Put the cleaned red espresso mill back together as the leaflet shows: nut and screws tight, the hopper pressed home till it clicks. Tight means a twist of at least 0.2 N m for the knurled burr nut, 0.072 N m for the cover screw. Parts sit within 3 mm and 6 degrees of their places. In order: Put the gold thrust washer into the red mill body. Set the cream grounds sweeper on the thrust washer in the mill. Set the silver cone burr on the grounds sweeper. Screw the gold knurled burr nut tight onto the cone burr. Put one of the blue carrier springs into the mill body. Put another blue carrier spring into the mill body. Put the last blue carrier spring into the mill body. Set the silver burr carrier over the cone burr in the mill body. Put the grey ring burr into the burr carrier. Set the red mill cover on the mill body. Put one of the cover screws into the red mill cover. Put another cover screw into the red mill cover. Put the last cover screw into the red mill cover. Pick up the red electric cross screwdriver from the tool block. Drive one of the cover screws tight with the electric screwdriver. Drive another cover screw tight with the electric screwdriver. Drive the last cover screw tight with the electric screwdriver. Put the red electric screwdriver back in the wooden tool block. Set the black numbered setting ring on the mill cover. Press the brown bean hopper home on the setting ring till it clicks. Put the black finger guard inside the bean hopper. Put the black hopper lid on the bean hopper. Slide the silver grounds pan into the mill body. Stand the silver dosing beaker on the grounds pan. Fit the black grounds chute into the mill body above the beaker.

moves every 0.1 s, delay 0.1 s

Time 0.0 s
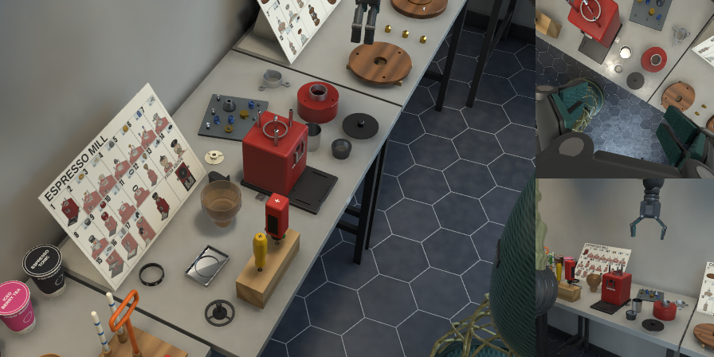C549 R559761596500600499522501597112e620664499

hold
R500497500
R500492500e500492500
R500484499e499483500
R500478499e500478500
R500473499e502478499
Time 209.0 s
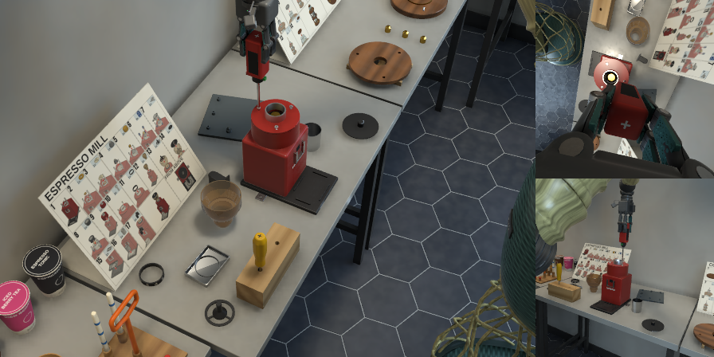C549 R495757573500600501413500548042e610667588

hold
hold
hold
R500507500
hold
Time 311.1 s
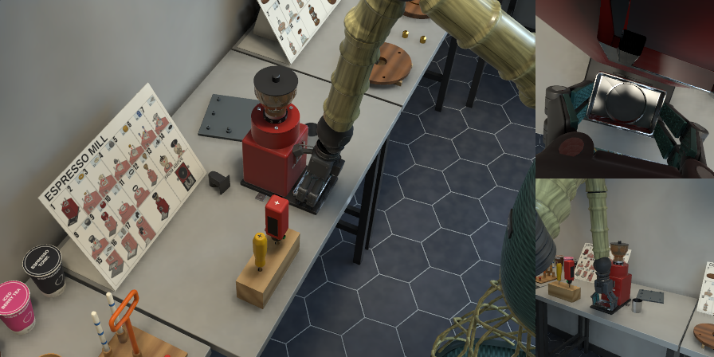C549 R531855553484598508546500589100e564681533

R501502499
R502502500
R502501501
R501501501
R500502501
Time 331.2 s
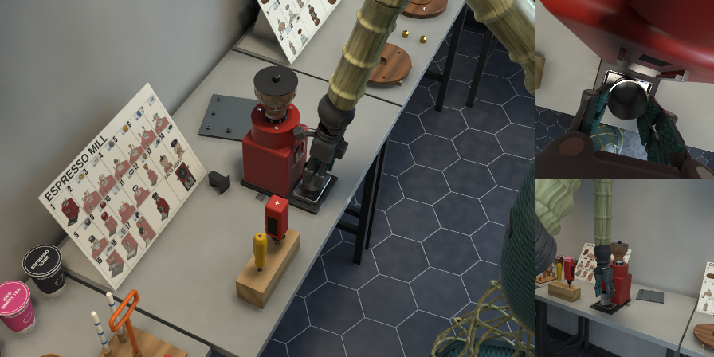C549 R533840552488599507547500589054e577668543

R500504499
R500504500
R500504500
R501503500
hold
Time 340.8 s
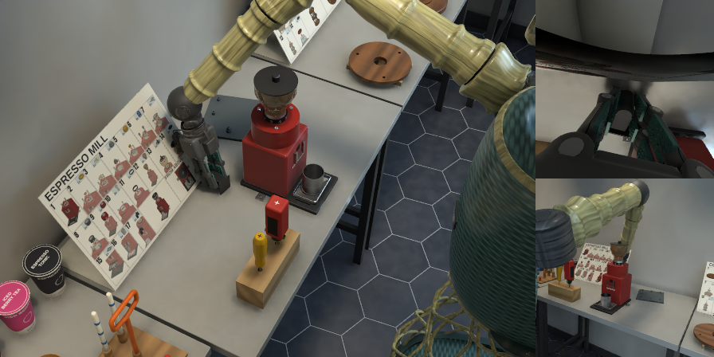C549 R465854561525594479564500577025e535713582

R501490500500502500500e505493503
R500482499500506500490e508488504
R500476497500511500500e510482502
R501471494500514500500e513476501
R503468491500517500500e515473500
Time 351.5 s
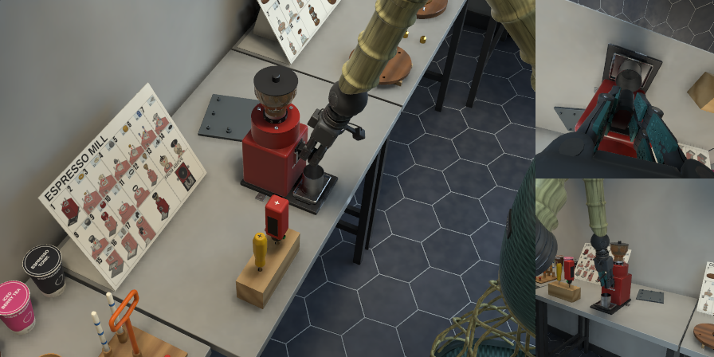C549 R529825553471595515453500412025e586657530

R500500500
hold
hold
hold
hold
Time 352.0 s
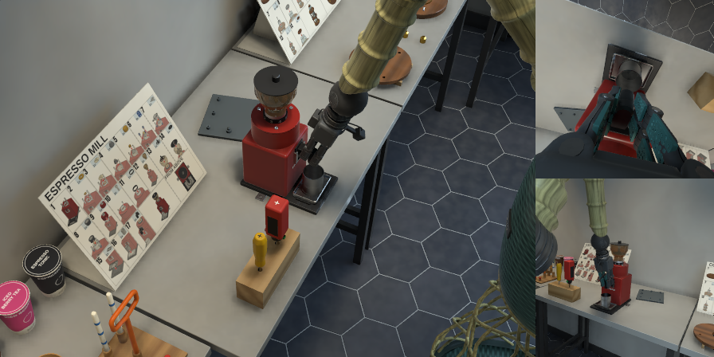C549 R529825553471595515453500412025e586657530

hold
R499500500500500500510
R499500500500500500508
hold
hold
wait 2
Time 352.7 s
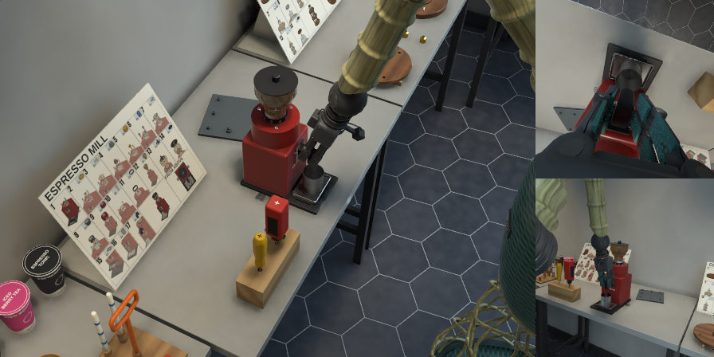C549 R529825553471595515453500412033e586657530

R500495500
R500489500
R501481499
R501474499
R501468499
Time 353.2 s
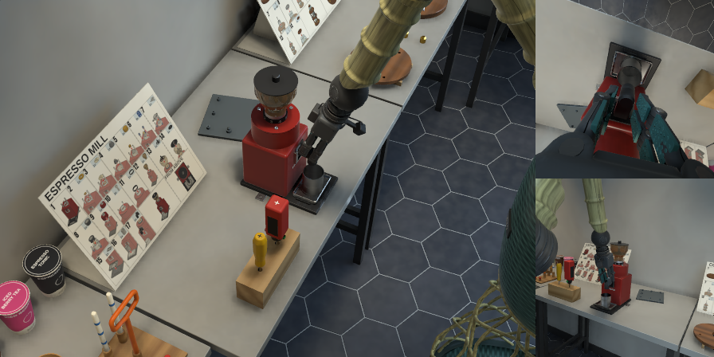C549 R529817553471595515453500412033e591653520

R502466499
R508465496
R515467492
R520474489
R522483489501500500540
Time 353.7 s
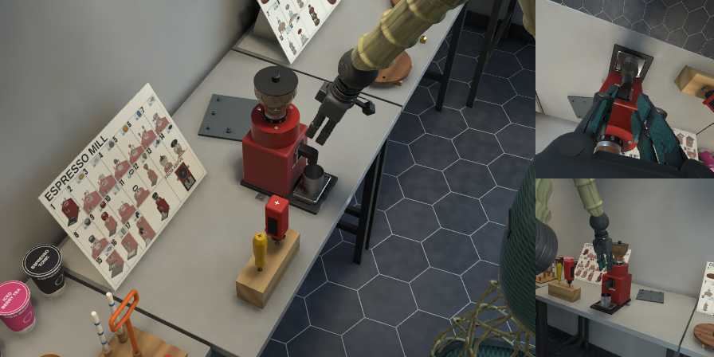C549 R534799550471594515453500411033e604645498

R519493491500500500540
R515498493500500499540
R508502496500500499540
R503505497500500500538
hold
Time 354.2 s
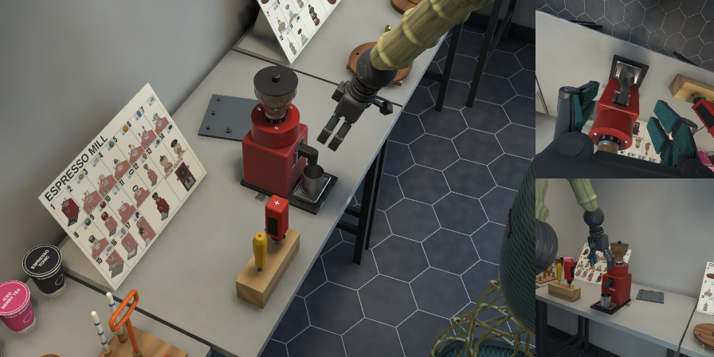C549 R541798547471594516453500411109e610643497

hold
hold
hold
hold
hold
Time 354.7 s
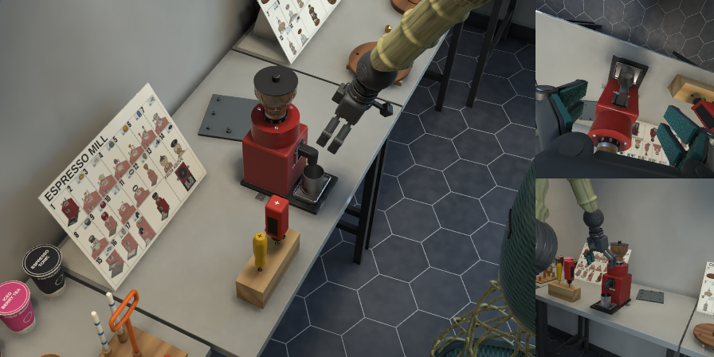C549 R541799547471594515453500411112e610643497

hold
hold
hold
hold
hold
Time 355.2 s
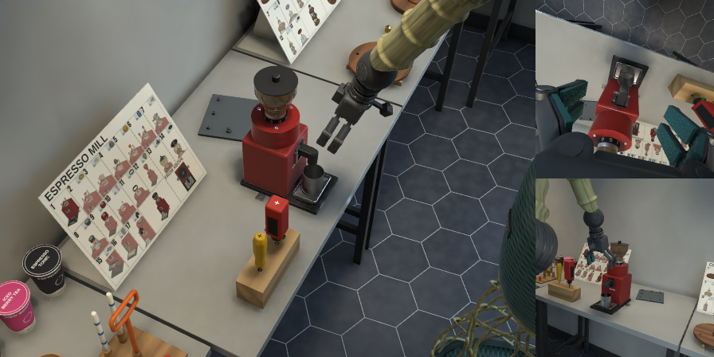C549 R541799547471594515453500412112e610643497

hold
hold
hold
hold
hold
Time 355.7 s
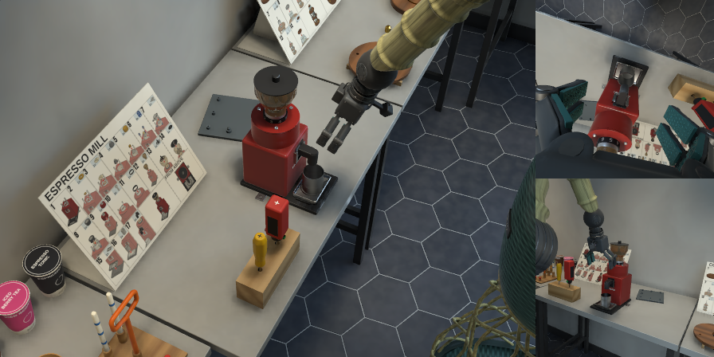C549 R541799547471594515453500412112e610643497

done
